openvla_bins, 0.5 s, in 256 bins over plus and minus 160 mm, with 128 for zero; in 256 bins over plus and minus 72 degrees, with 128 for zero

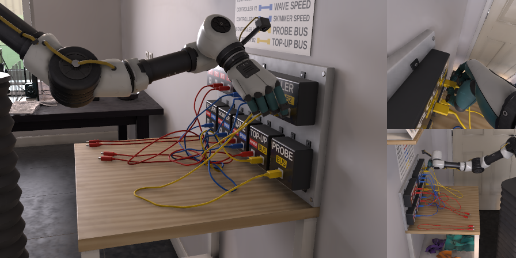R 179 -25 815, 45 83 33, 27 23 -94, 4, tips 16 33 107, 18 59 108, 6 45 62, -10 44 56, -22 42 51. Base. Camera 373, 1 -97 -26

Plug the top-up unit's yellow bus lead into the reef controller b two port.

130 128 129 128 128 128 0 128 128 128 128 128 128 128 128 128 128 128 128 128 128 128 128 128 128
